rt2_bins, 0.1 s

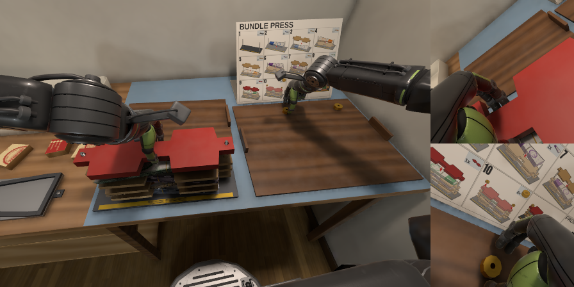R 618 -398 44, 0 0 -100, 95 -30 0, 46, tips 15 16 124, 24 77 125, 6 77 125, -10 40 66, -21 39 60. L 395 73 157, 0 -3 -100, -100 7 0, 40, tips 15 -16 124, 24 -70 125, 7 -71 125, -10 -43 56, -22 -42 51. Base. Head -10 49. Camera 99 -15 493, 64 -12 -76, -18 -98 0

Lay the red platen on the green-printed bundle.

0 128 128 124 128 128 128 132 128 128 128 128 128 128 128 128 128 128 128 128 128 128 128 128 128 125 128 128 128 188 128 128 128 128 128 128 128 128 128 128 128 128 128 128 128 128 128 128 128 128
